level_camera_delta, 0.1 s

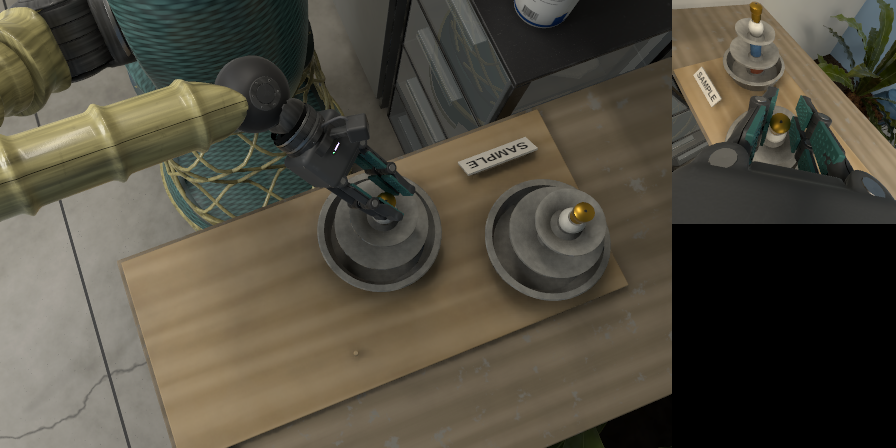R 66 771 245, 72 61 -35, -43 0 -90, 26. Camera 1800, 0 97 26, 100 0 0

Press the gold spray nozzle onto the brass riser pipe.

R501510499501500501474
